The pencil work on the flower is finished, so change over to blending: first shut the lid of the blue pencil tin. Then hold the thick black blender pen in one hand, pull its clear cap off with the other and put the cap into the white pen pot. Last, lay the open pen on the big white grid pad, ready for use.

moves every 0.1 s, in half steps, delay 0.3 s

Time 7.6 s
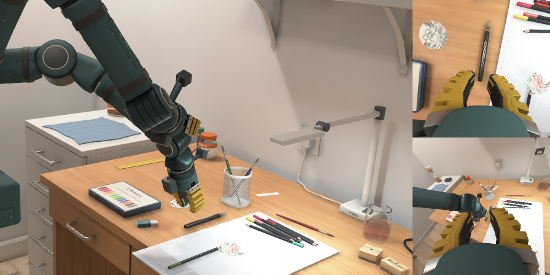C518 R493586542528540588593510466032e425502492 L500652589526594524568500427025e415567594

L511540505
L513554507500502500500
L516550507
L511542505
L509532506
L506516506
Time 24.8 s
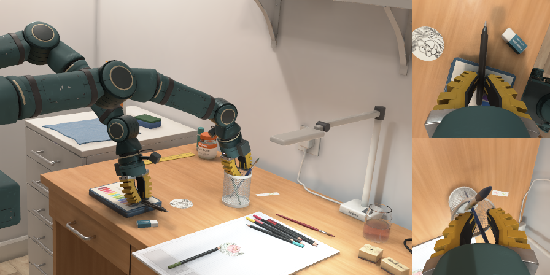C518 R535643636535591524564458564022e449575581 L465661613528593478438500422011e388564647

R472446451499506501500 L499482501
R461464437499508501500 L501468501
R449470423500510503500 L500462500
R446474415500512503500 L500466500
R445476410500512503500 L500478500
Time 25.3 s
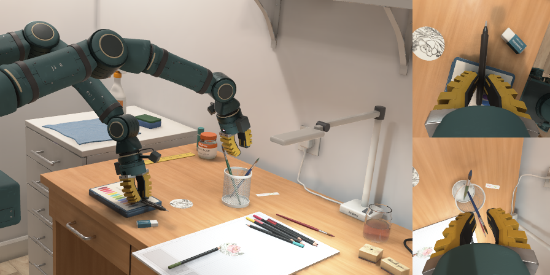C518 R531624631535591523566458563022e442555583 L465659613528593478438500422011e387563647

R446478415500512503500
R467486445
hold
hold
hold
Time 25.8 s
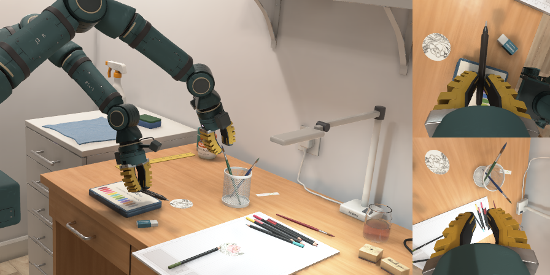C518 R517617609536591521572459555022e431529576 L465652613528593478438500422011e386559648

R499500499
hold
R498498487500502500540 L507500493500494500500
R495492465500504500540 L517500480500486500500
R489484437501508501540 L525500466500476500500
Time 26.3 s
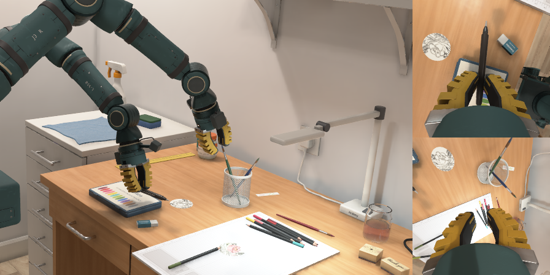C518 R516616606536591520573459555022e430527575 L465653613528593478438500422011e386559648

R486476414501510501540 L533500454500468500500
R483476403500512503540 L540500450500464500500e551470424
R484476401500512503537 L540500450500464500500e551474419
R487476401500512503500 L540498450501462499500e547478417
R493476398501512501500 L539498449501462499500e543482416
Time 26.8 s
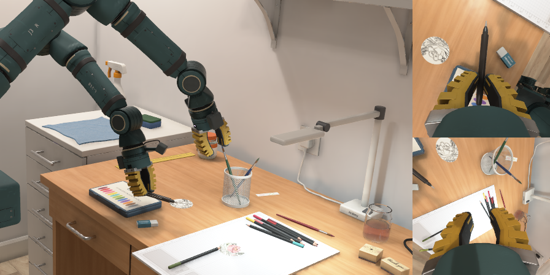C518 R514613594536591519576459551043e429520568 L470653606531593482451500413011e392556640

R499480401501510501500 L539500449500464500500e538490417
R506480397500510503500 L540502447500462500500e537498416
R514480399500510503500 L542500448500462500500e533504417
R521482401500512503500 L540500447500462500500e529510419
R525484399500512503500 L540500447501462499500e526516422
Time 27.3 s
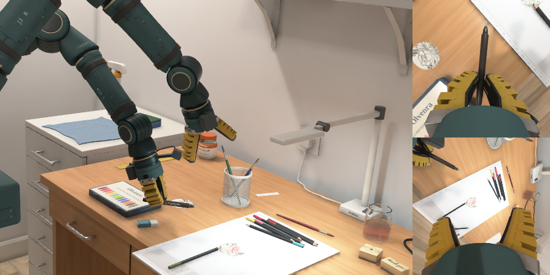C518 R511607567537592516581460542081e428509552 L480653593535593494483500401011e404551618

R530484401500510503500 L539500449501464499500e523522428
R528484405501510501500 L540500450500464500500e520528430
R528484408501510501500 L540500450500462500500e519536429
R527486418500508500500 L540500447501462499500
R520490436499506501500 L539502449501464499500
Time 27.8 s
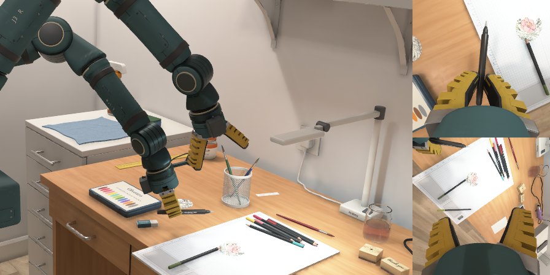C518 R516602540536592513586462534081e432506539 L491653579535593506518500402011e411555597

R512492462 L535510456500468500500
R504496484500502500500 L528526466500474500500
L517540477500484500500
L507544490
L501536499
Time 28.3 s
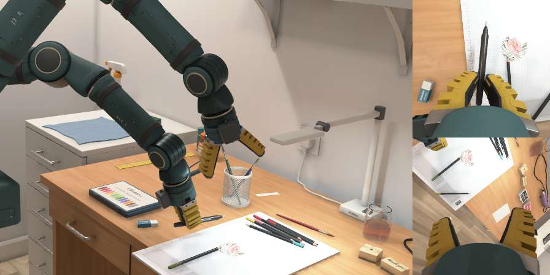C518 R522599521536593511589463528081e436506531 L501654566531593518550500413011e416568580

R500500500 L500528500
L501516501
L500510500
hold
L500500500
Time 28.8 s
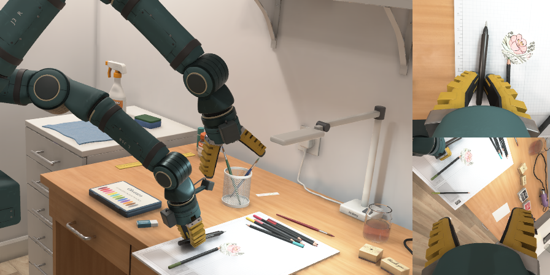C518 R522599521536593511589462527081e436506530 L504663562529594520556500417011e416581574

hold
L500500500500500500522
hold
hold
hold
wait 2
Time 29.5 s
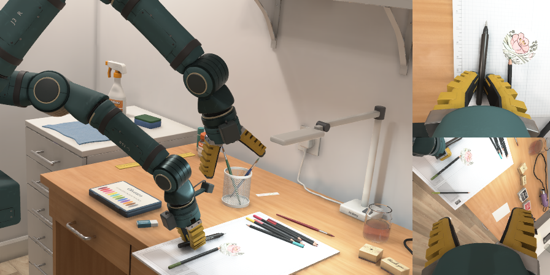C518 R522599521536593511589462527081e436506530 L504664563529593520556500417011e416582574

hold
hold
L497488497
L490468493
R500500500 L476448493500500500540
L455438498500500500540
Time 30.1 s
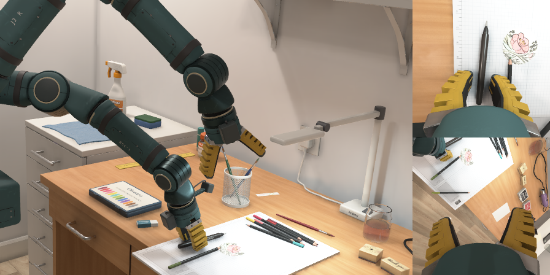C518 R522599521536593511589462527081e436506530 L504664563529593520556500417032e416582574

L438434507500500500540
L428438511500500500540e470378513
L428444514500500500540
L428444514501500501530
L438452512500498503500
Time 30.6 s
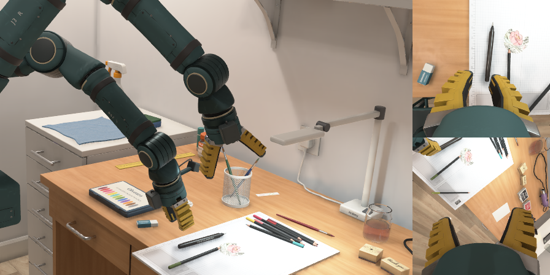C518 R522599521536593511589462527081e436506531 L493650562530593520556500417039e414560578

L453464508
L472478506
L489490503
hold
L500500500
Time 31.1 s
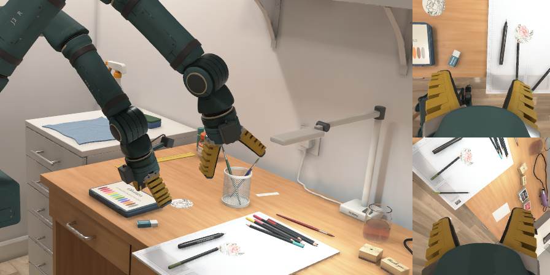C518 R522599521536593511589462527081e436506530 L477637565530593520556500417080e405536580

hold
hold
hold
hold
hold
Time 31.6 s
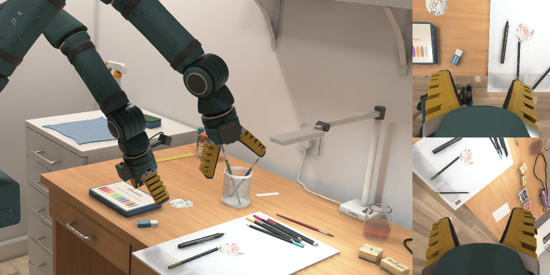C518 R522599521536593511589462527081e436506530 L476637566529593520556500417080e404535581

hold
hold
hold
hold
hold
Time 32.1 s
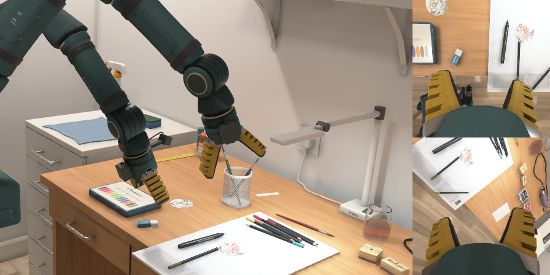C518 R522599521536593511589462527081e436506530 L476637566529593520556500417080e404535581

done
